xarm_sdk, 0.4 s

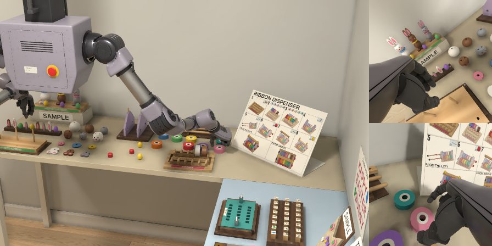R 448 -601 847, 31 18 -93, 44 -90 -2, 42, tips 15 7 124, 24 85 126, 5 44 74, -11 40 66, -27 38 60. L 313 323 975, 0 0 -100, -100 0 0, 20, tips 15 -30 125, 22 -65 126, 5 -64 125, -11 -40 67, -27 -37 59. Base. Camera -1583 -865 1849, 90 19 -40, 21 -98 0
right.set_servo_cartesian([448.2, -601.0, 846.7, -178.5, -21.0, 25.6])
right.set_gripper_position(372)
right.move_thumb(14.8, 7.5, 124.3)
right.move_index(24.0, 85.2, 125.5)
right.move_middle(5.0, 43.7, 74.2)
right.move_ring(-11.3, 40.3, 65.6)
right.move_little(-27.1, 38.0, 59.7)
left.set_servo_cartesian([312.6, 323.5, 974.8, -180.0, 0.0, -90.0])
left.set_gripper_position(177)
left.move_thumb(15.2, -29.5, 124.6)
left.move_index(22.0, -64.6, 125.6)
left.move_middle(5.0, -64.4, 125.2)
left.move_ring(-11.3, -39.9, 66.5)
left.move_little(-27.0, -37.4, 59.4)
base.move(0.0, 0.0, 0.0)

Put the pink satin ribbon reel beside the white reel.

right.set_servo_cartesian([448.0, -601.3, 837.9, -178.5, -21.0, 26.0])
right.set_gripper_position(375)
right.move_thumb(15.0, 7.3, 124.3)
right.move_index(24.5, 85.2, 125.5)
right.move_middle(5.0, 43.0, 73.9)
right.move_ring(-11.4, 40.3, 65.7)
right.move_little(-27.2, 38.1, 59.4)
left.set_servo_cartesian([312.5, 323.3, 974.8, -180.0, 0.0, -90.0])
left.set_gripper_position(179)
left.move_thumb(15.3, -29.4, 124.6)
left.move_index(22.1, -64.0, 125.8)
left.move_middle(5.0, -64.0, 125.4)
left.move_ring(-11.3, -40.7, 66.1)
left.move_little(-26.7, -37.5, 59.3)
base.move(0.0, -0.1, 0.0)
